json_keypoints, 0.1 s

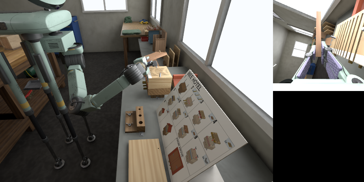R 700 -144 252, 37 92 -11, 27 -22 -94, 13. Base. Camera 598 -927 568, 3 83 -56, 100 -5 -2
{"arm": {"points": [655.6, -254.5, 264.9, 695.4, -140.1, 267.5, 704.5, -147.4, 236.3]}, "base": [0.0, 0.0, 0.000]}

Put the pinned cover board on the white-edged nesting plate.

{"arm": {"points": [651.6, -279.3, 243.5, 707.3, -172.7, 248.3, 710.1, -175.2, 228.3]}, "base": [0.1, 0.1, 0.000]}
